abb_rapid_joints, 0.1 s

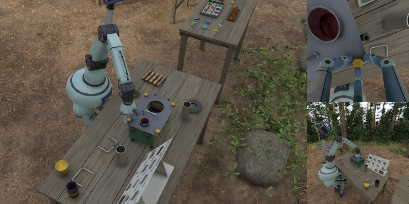R joints 38 15 103 9 53 98, 365 -281 191, 2 0 -100, -77 -64 -1, 34, tips 0 -25 146, 22 12 147, -22 13 146. Torso joints 167. Base. Camera 955 -1329 1575, -27 65 -71, 90 42 5
MoveAbsJ [37.6,15.3,102.6,8.8,52.8,98.0], vmax, fine, tool0;
g_MoveTo 33.9;
Set_thumb [0.0,-24.5,146.4];
Set_index [22.0,12.3,147.0];
Set_middle [-21.6,12.9,146.4];
Set_torso [167.0];
Set_base [0.0,0.0,0.0];

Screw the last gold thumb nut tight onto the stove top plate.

g_MoveTo 25.1;
Set_thumb [0.0,-20.3,146.4];
Set_index [17.6,9.6,146.9];
Set_middle [-18.1,10.3,146.4];
Set_base [0.1,0.0,0.0];
